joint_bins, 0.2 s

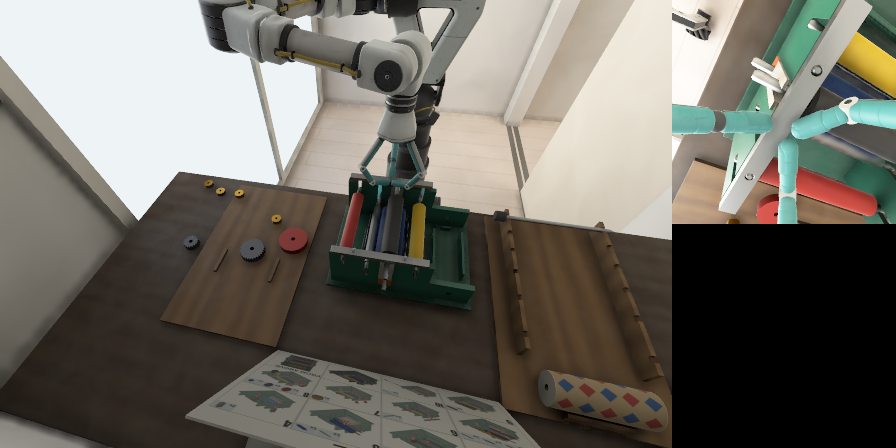R joints 98 36 -96 113 -96 83 -103, 460 -50 114, 13 1 -99, 99 0 13, 14, tips 0 -16 166, 9 8 165, -8 8 165. Torso joints 310. Base. Camera 1005 -40 644, -61 -17 -77, -22 97 -4

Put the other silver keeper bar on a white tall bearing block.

127 127 127 127 127 127 128 0 128 128 128 128 128 128 128 128 128 128 128 128 128
